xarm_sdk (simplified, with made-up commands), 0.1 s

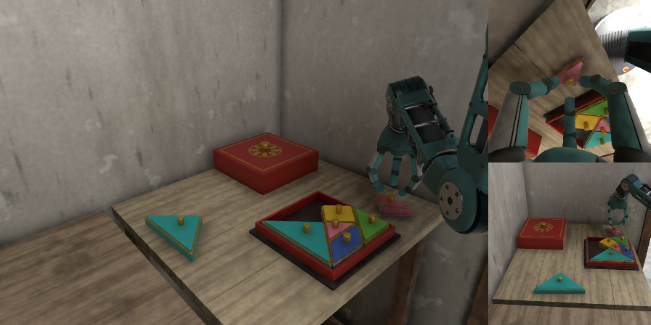R 388 -104 74, 1 0 -100, -75 66 0, 37, tips 0 -27 152, 23 13 152, -23 13 152. Base. Camera -234 416 489, 88 -23 -42, -27 -96 -3
arm.set_servo_cartesian([388.0, -103.8, 74.4, -179.8, 0.3, -131.3])
arm.set_gripper_position(213)
arm.move_thumb(0.0, -26.7, 151.9)
arm.move_index(23.2, 13.4, 152.5)
arm.move_middle(-23.3, 13.5, 152.1)
base.move(0.0, 0.0, 0.0)

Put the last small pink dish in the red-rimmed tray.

arm.set_servo_cartesian([387.1, -103.6, 72.3, -179.8, 0.4, -131.3])
arm.set_gripper_position(199)
arm.move_thumb(0.0, -24.7, 151.9)
arm.move_index(21.2, 12.4, 152.5)
arm.move_middle(-21.3, 12.5, 152.1)
